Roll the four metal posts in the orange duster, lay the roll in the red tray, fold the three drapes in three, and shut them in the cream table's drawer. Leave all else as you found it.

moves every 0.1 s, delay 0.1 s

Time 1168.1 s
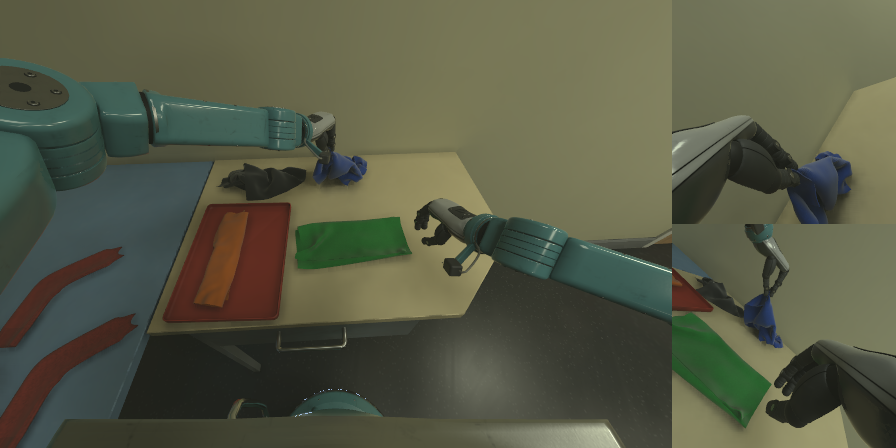C552 R548610331485596524479473594018t515530624i521564625m504563626e624568259 L495589386516592536462539416000t514463626i521450626m503449626e427531303 E500552

L504467498501500499500e499476496
L504467497501500499500e501475496
L504467497e500477495
L505466497501500500500e502477494
L504466498502500499500e502477494
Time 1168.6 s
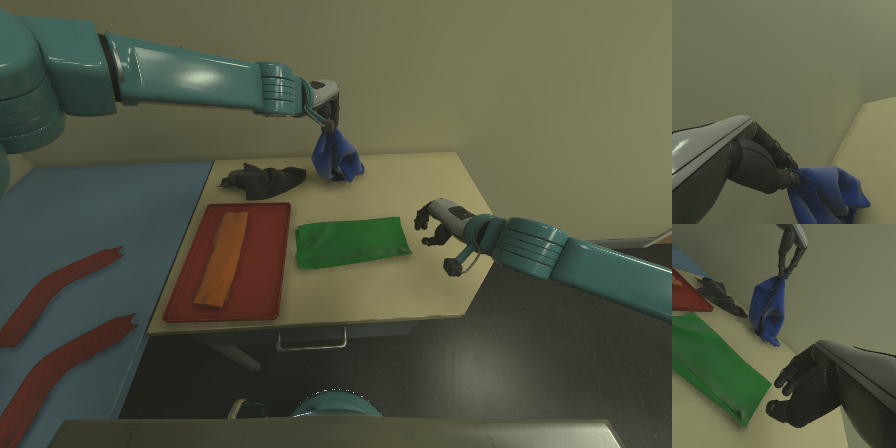C552 R548610330485596524479474594018t515530624i521564625m504563626e624568259 L497573385517591537462541417000t514463626i521450626m503449626e427518300 E500552

L504466498
L504467498501500499500
L504467497
L503468496501500500500
L502468495502500500500e502481492
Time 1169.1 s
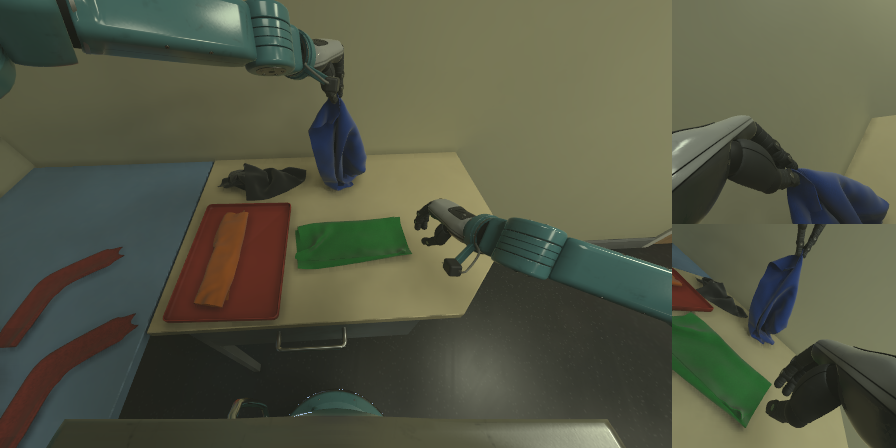C552 R548610331485596524479474594018t515530624i521564625m504563626e624568259 L499556384518590539463543418000t514463626i521450626m503449626e428508297 E500552

R500500500 L502469494e500481490
L502471493501500499500e500483491
L501471492501500499500
L499472492501500499500
L499471492
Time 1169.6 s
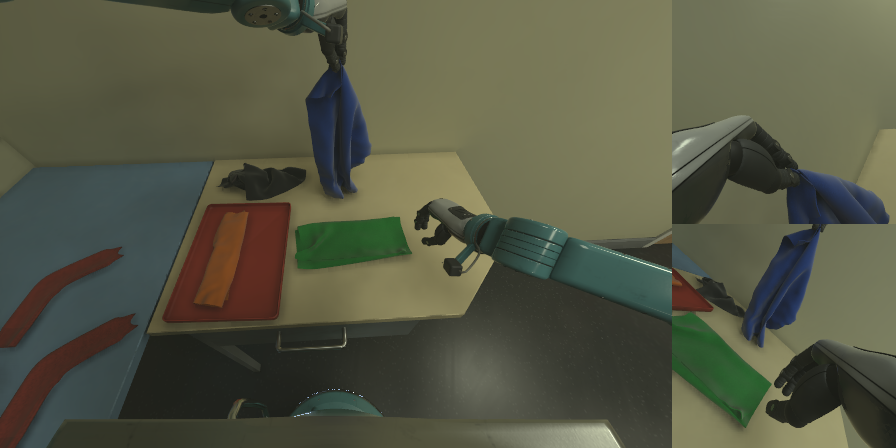C552 R548610331485596524479473594018t515530624i521564625m504563626e624568259 L499540380519589542463546419000t514463626i521450626m503449626e427499292 E500552

L500472491501500500500
L501472491502500500500
L500472491e498487490
L500472492501500499500e499487490
L500472492501500499500e498488490
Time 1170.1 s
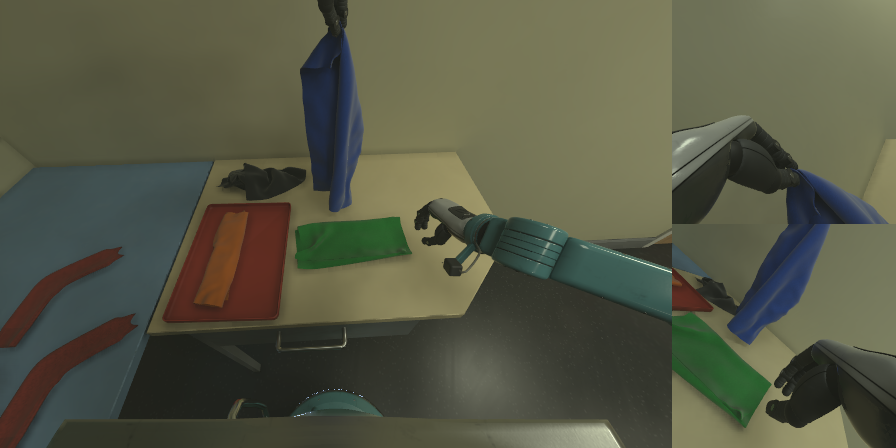C552 R548610331485596524479473594018t515530624i521564625m504563626e624568259 L500525375520588544464548420000t514463626i521450626m503449626e426492287 E500552

L500473492501500499500
L499474492
L499478493501500500500
L500482495
L500488497501500500500
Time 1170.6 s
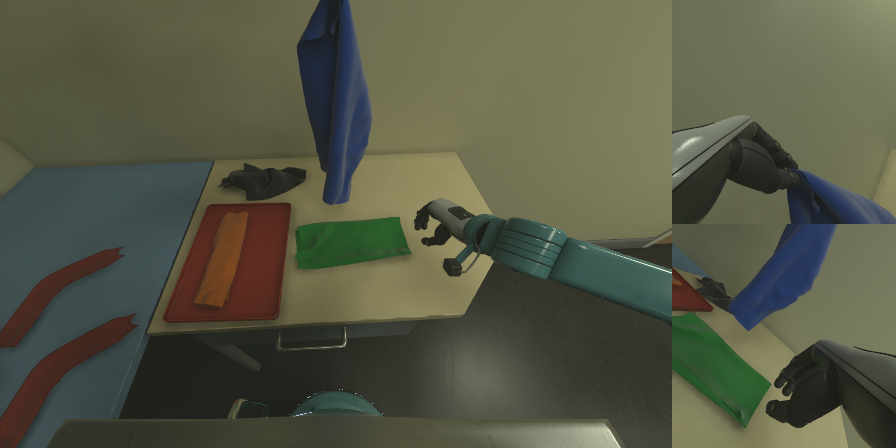C552 R548610331485596524479473594018t515530624i521564625m504563626e624568259 L499512372520587545464550421000t514463626i521450626m503449626e425488284 E500552

L500492498
hold
hold
hold
hold
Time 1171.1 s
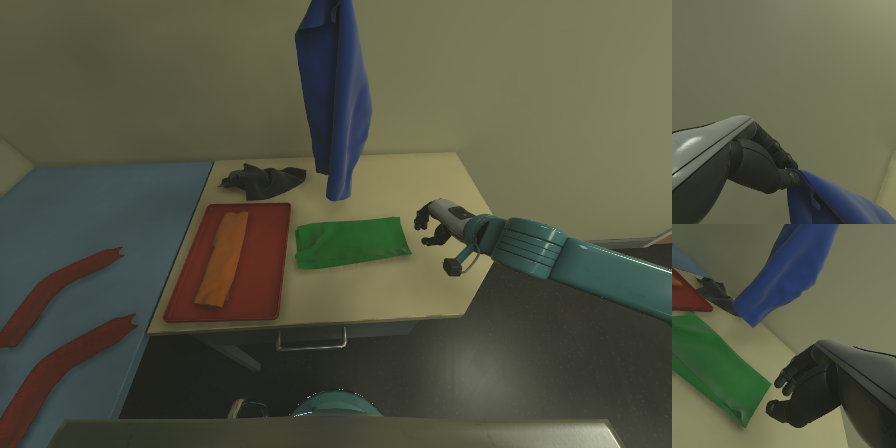C552 R548610331485596524479473594018t515530624i521564625m504563626e624568259 L499510371520587546464550421000t514463626i521450626m503449626e425488283 E500552

hold
hold
hold
hold
hold
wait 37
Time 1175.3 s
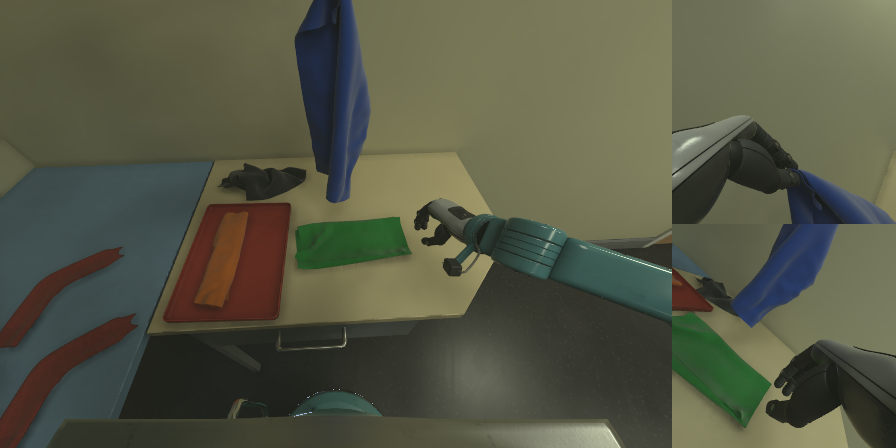C552 R548610331485596524479473594018t515530624i521564625m504563626e624568259 L499510371520587546464550421000t514463626i521450626m503449626e425488283 E500552

hold
hold
hold
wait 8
Rt500499500m500501499
R501498501t500494500i500506500m500506499 L500500499500501500500
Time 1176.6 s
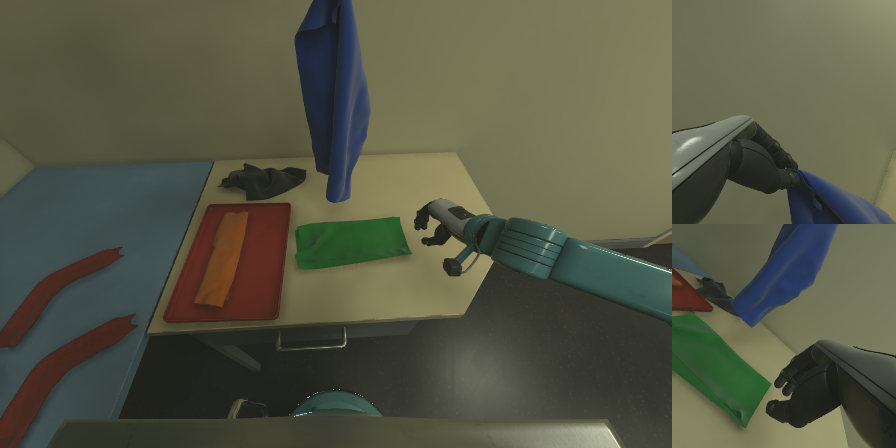C552 R548610331485596524479473594018t515530624i521564625m504563626e624568259 L499510371520587546464550421000t514463626i521450626m503449626e425488283 E500552

R502495502499500502500t500492500i500508500m500508500 L500500498500503500500
R503492503498501504500 L499500497500505500500
R504488504497501506500 L499500496500506499500
R505484506496502508500 L498500495499508500500
R507481507496502510500 L497500494499511500500
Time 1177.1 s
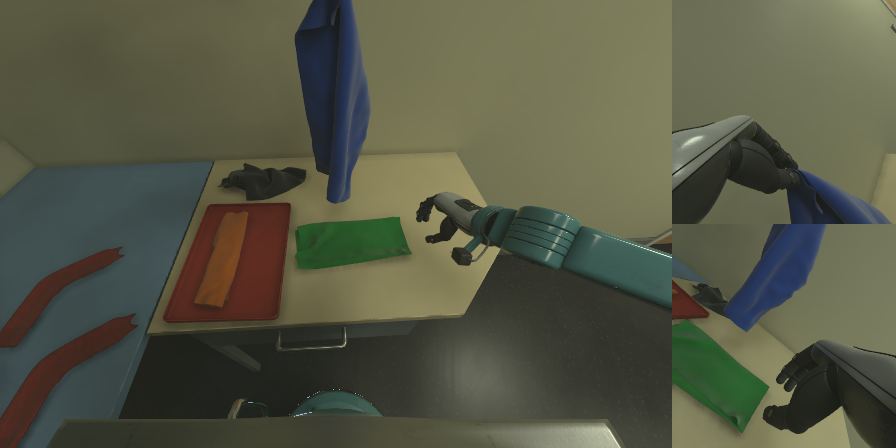C552 R550604333476595519483476596034t515523624i521571625m504571626e626564259 L499510369525587542455549426000t514463626i521450626m503449626e421490284 E500552

R507479508495502511500 L497499493499512500500
R507478508495502511500 L497500492499512500500
R508477508496502511500 L497500493500513500500
R508478508496503512500 L497500493500513500500
R507478508496503512500 L498500493499513501500
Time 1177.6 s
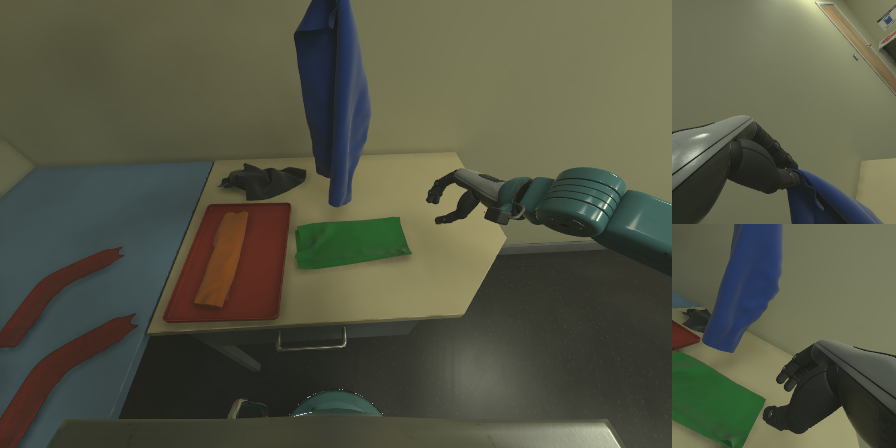C552 R553593336459590513491482598034t515522624i521571625m504571626e629557257 L498510365533587536441549436000t515463626i521450626m503449626e414498287 E500552

R507478507496503512500 L498500493499512501500
R507480507497503512500e504488497 L498500492499512501500
R506481506497503512500 L497500492499512500500e497511505
R504483505497503512500 L497500493499512500500e499509505
R503485505498504511500 L498500493500512501500
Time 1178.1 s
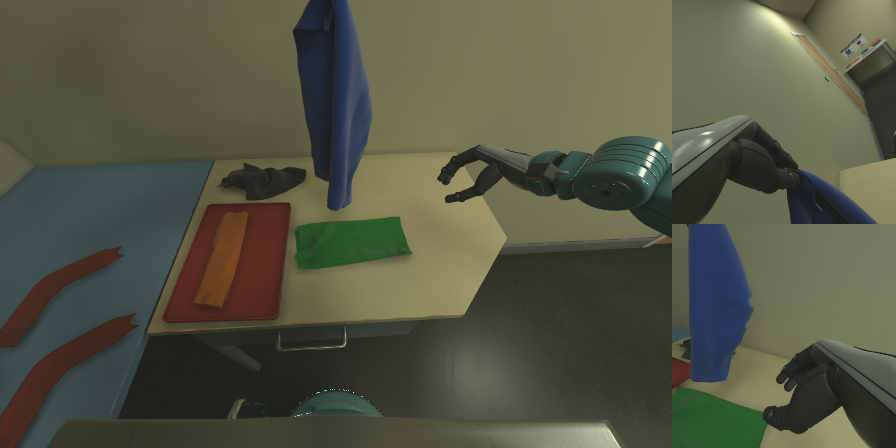C552 R555582340441580510500487599034t515522624i521571625m504571626e631552255 L497510361539588526427547450000t515463626i521450626m503449626e412505290 E500552

R501488505498504511500 L499500492500512501500
R500489504498504512500 L499501492499512501500
R500489503498504512500 L498500492499512501500
R500490503498504512500 L498500492500512501500
R499490503498504512500 L498500492500511501500
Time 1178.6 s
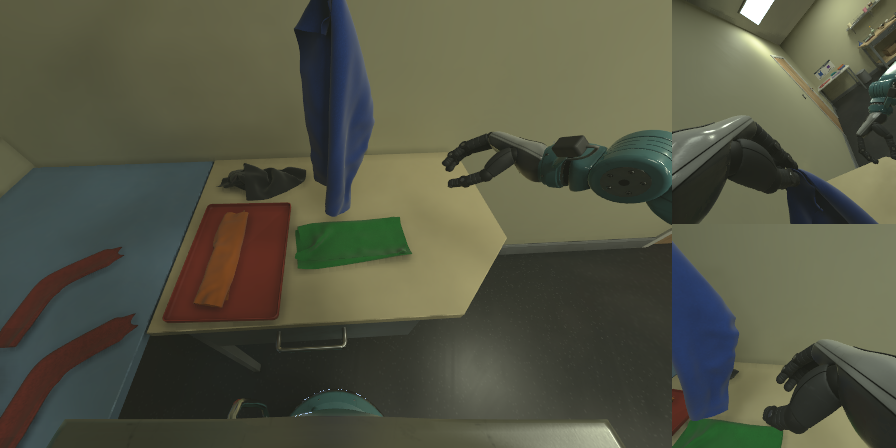C552 R555575342426566512509492599034t515522624i521571625m504571626e632551253 L496510356543589517417546467000t515463626i521450626m503449626e414510293 E500552

R499489503499505512500 L498500492499511501500
R499489503499505511500 L499500492499512501500
R499490502499505511500 L499500493500512501500
R499490503500504512500 L498500493500511501500
R499490503500504511500 L498500493499510501500
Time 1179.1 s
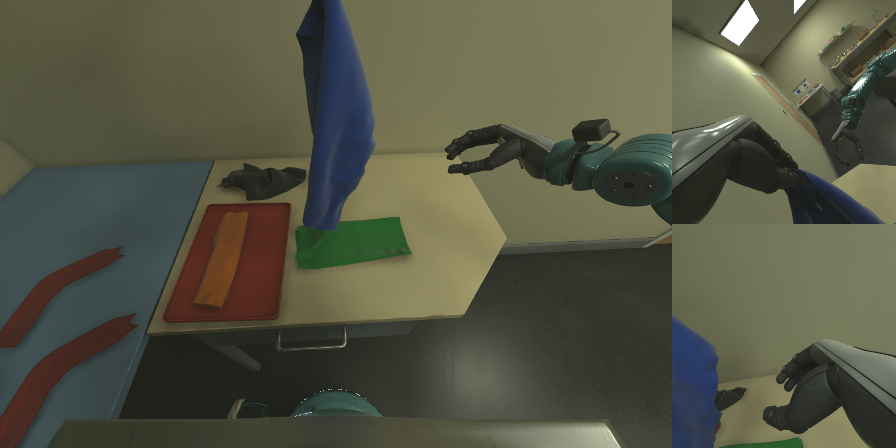C552 R554569344414547519520498598034t515522624i521571625m504571626e632552252 L495510351544590507411544487000t515463626i521450626m503449626e418512296 E500552

R499492502500504509500 L499500494500509502500
R499493501500503507500 L500500495500507501500
R500496501500502505500 L499500496500505501500
R500497501500502504500
L500499499500502500500
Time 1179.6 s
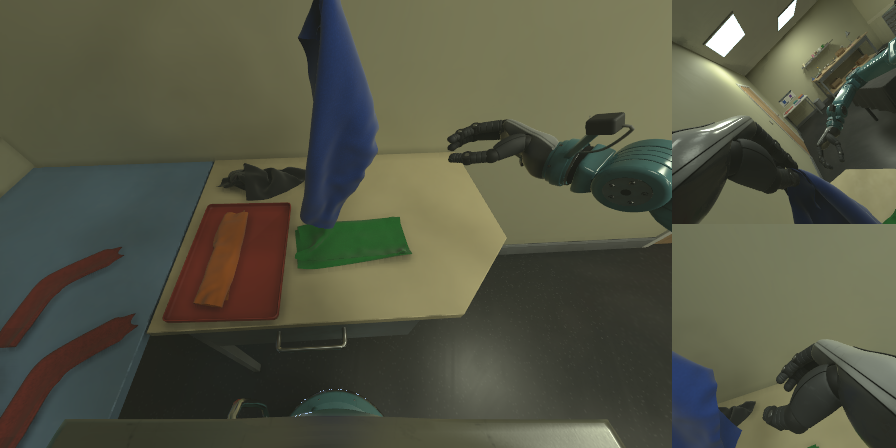C552 R553565345410538523525500597034t515522624i521571625m504571626e632552251 L495510349543590502410543496000t515463626i521450626m503449626e421512297 E500552

hold
L500500500
hold
hold
hold
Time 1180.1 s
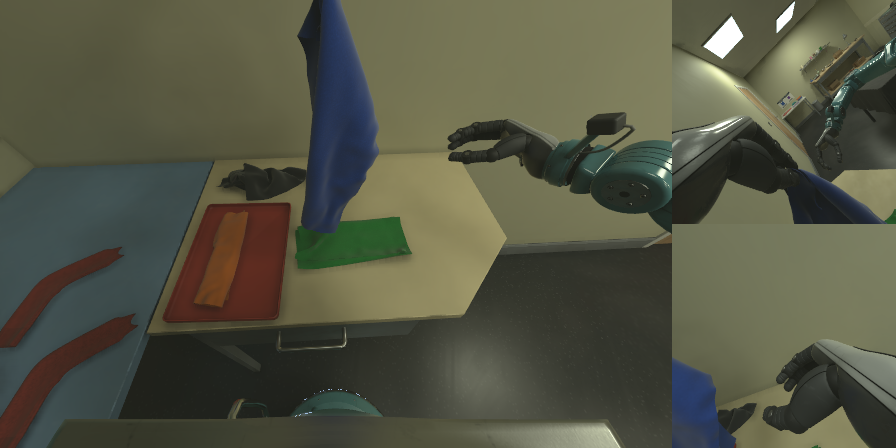C552 R553565345410538523525500597034t515522624i521571625m504571626e632552251 L495510349543590502410543496000t515463626i521450626m503449626e422512297 E500552

hold
hold
hold
hold
hold
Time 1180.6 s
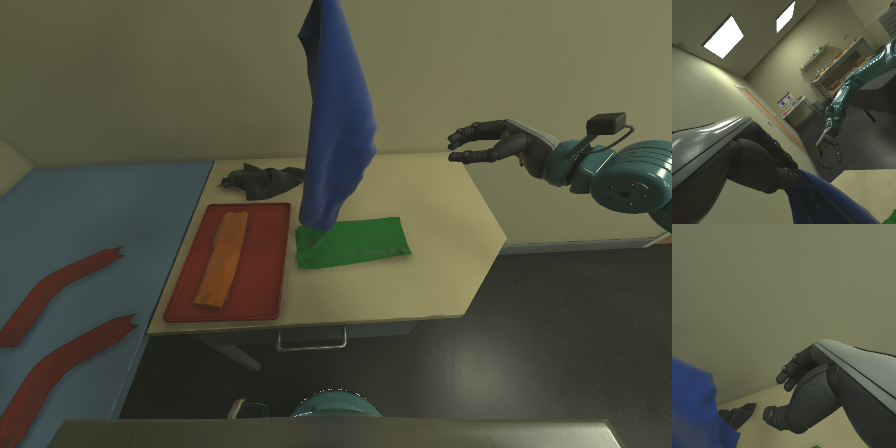C552 R553565345410538523525500597034t515522624i521571625m504571626e632552251 L495510349543590502410543496000t515463626i521450626m503449626e422512297 E500552

hold
hold
hold
hold
hold
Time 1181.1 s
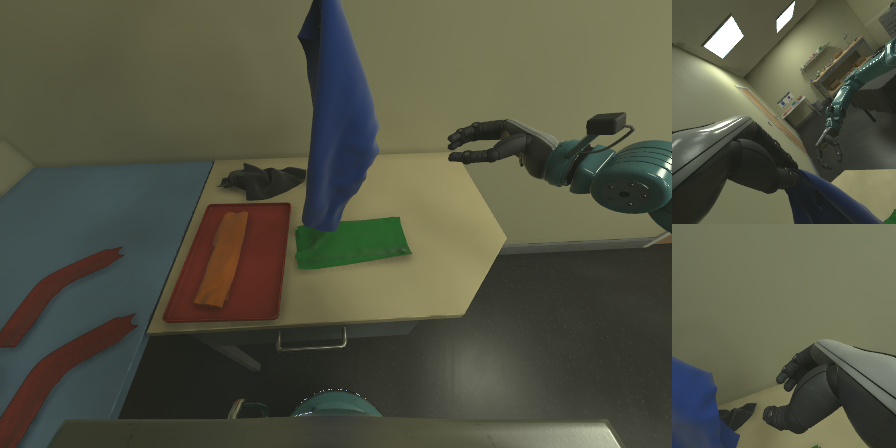C552 R553565345410538523525500597034t515522624i521571625m504571626e632552251 L495510349543590502410543496000t515463626i521450626m503449626e422512297 E500552

hold
hold
hold
hold
hold
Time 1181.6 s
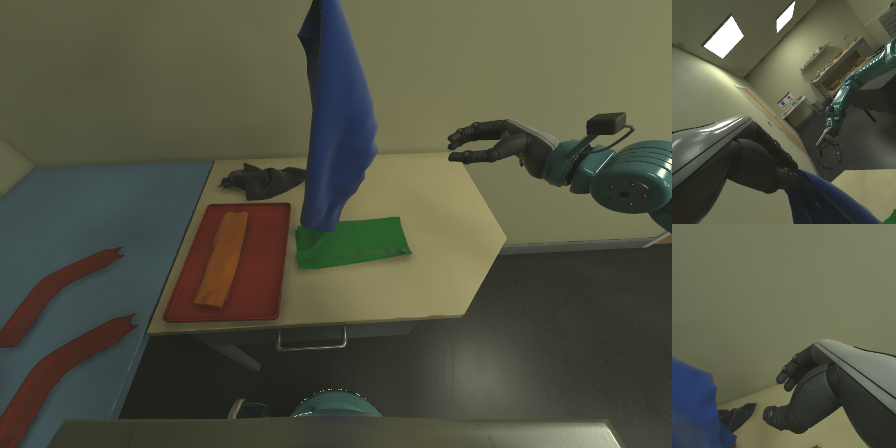C552 R553565345410538523525500597034t515522624i521571625m504571626e632552251 L495510349543590502410543496000t515463626i521450626m503449626e422512297 E500552

hold
hold
hold
hold
hold
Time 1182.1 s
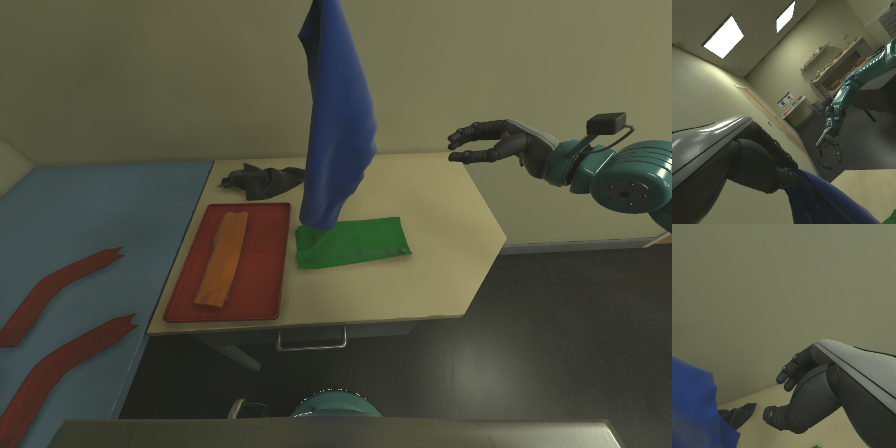C552 R553565345410538523525500597034t515522624i521571625m504571626e632552251 L495510349543590502410543496000t515463626i521450626m503449626e422512297 E500552

hold
hold
hold
hold
hold
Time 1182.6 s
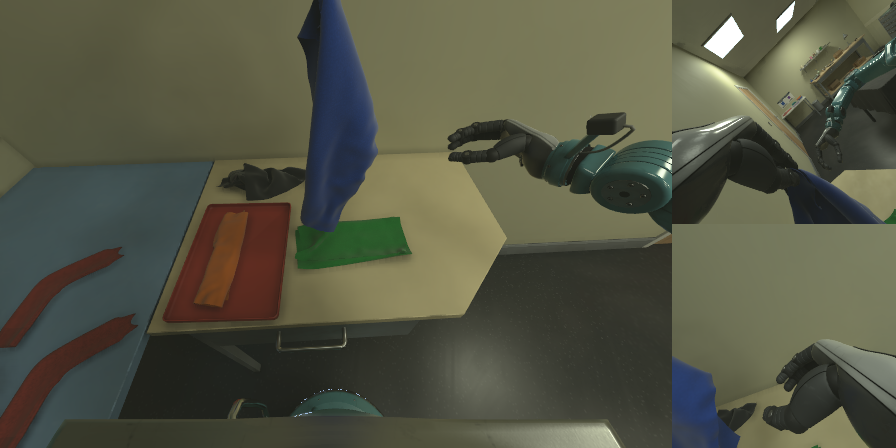C552 R553565345410538523525500597034t515522624i521571625m504571626e632552251 L495510349543590502410543496000t515463626i521450626m503449626e422512297 E500552

hold
hold
hold
hold
hold
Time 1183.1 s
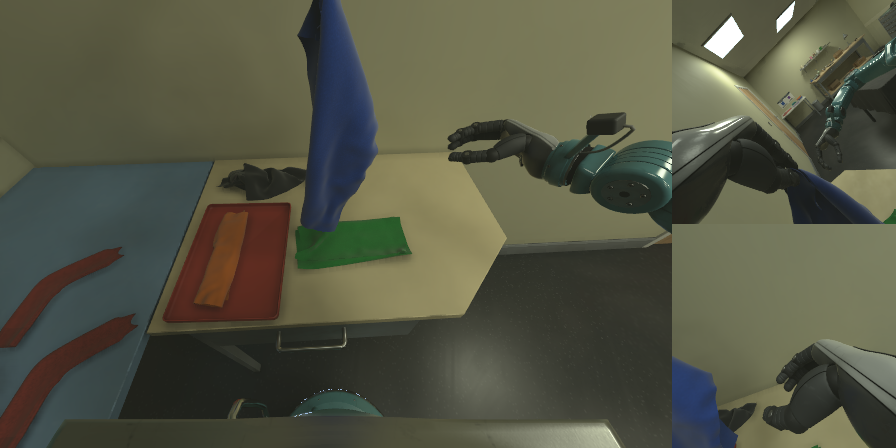C552 R553565345410538523525500597034t515522624i521571625m504571626e632552251 L495510349543590502410543496000t515463626i521450626m503449626e422512297 E500552

hold
hold
hold
hold
hold
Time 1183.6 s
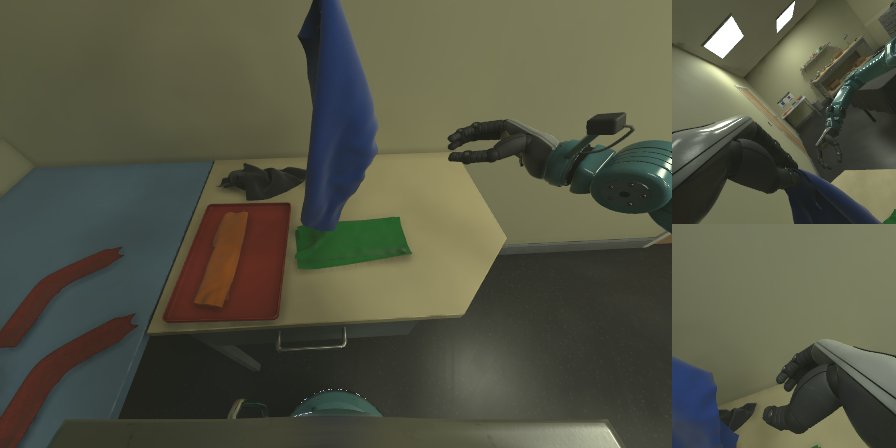C552 R553565345410538523525500597034t515522624i521571625m504571626e632552251 L495510349543590502410543496000t515463626i521450626m503449626e422512297 E500552

hold
hold
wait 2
R498501500t500499500i500501500m500501500 L500499500
R496503499501499500500 L500498500
R493506498501499501500 L500497499
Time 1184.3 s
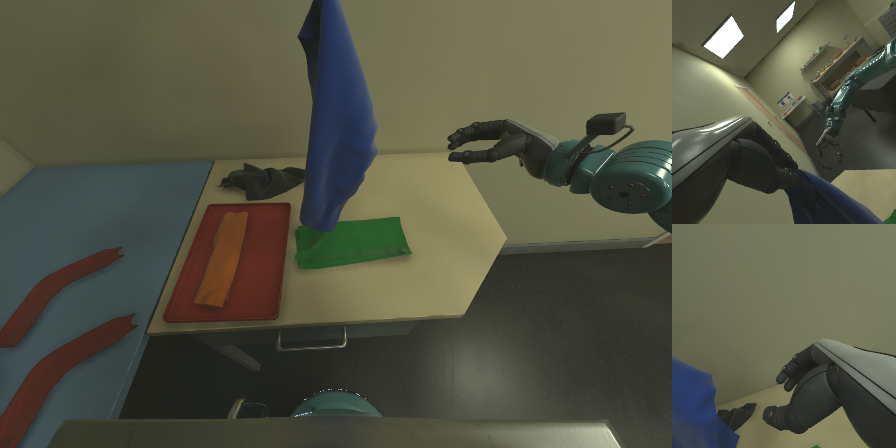C552 R553566345410538523525500597034t515522624i521572625m504572626e632553251 L495510349543590502410543496000t515463626i521450626m503449626e422512297 E500552

R490508497500498502500 L500495498
R487511496500497502500 L500493498
R485514495501497502500 L500492498
R481516494501497503500 L500492497
R479517494501497504500 L500491497500501499500
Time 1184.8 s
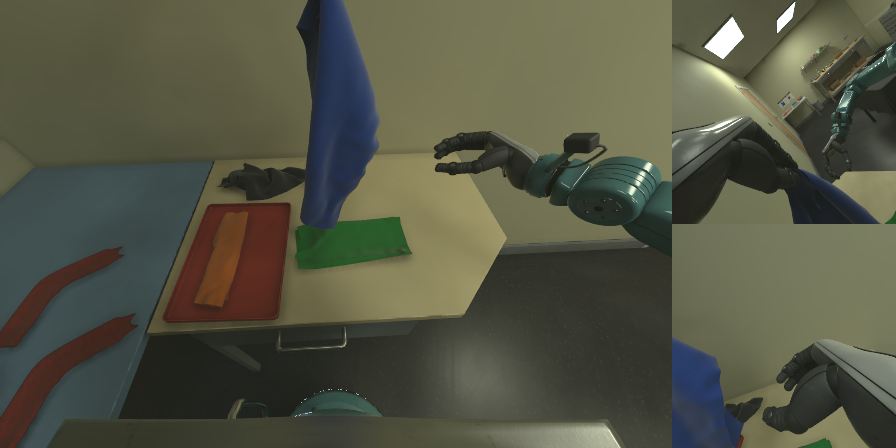C552 R546571342408534519520500598035t515522624i521572625m504572626e630559253 L495507348543590502410543496000t515463626i521450626m503449626e423510297 E500552

R479518494500496504500 L500490497
R479518494500496503500 L500489497e503490496
R478519493501496503500 L500489497e503490496
R478519493501496504500 L500489497500500499500
R479518494501496504500 L500490497
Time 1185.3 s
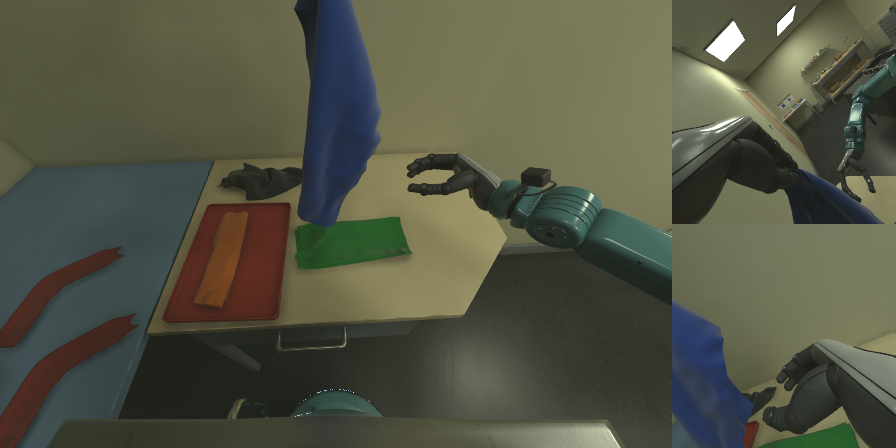C552 R534581338405528513513500599035t515522624i521572625m504572626e625570255 L495501346544590502410544497000t515463626i521450626m503449626e424506295 E500552

R479519494500496503500 L500490498
R478518494500496503500 L500490497500501500500
R479518493500496504500 L500490497
R481517494500497504500 L500490498
R483515495501497503500 L500491498500500499500
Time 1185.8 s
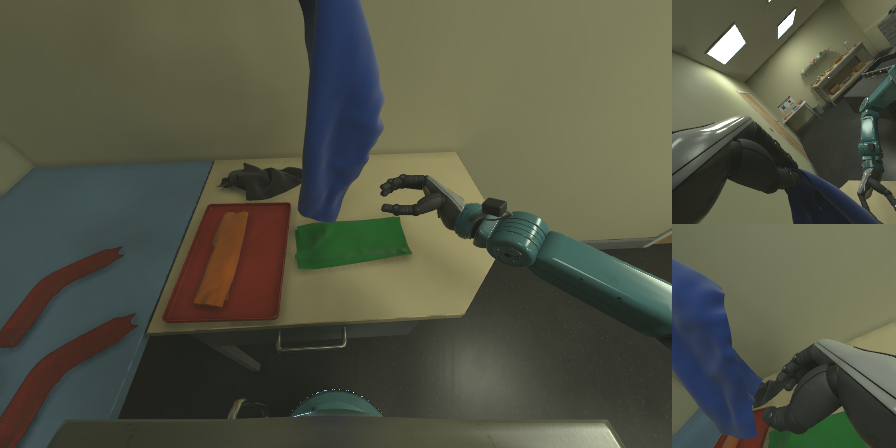C552 R523590335402521506506500600035t515522624i521572625m504572626e619579257 L495496345544590501410544498000t515463626i521450626m503449626e427503294 E500552

R485512496500498502500 L500493498
R488509497500498501500 L500495498
R493507498500499501500 L500496499
R496504499500499501500 L500498499500501500500
R498502499 L500499500
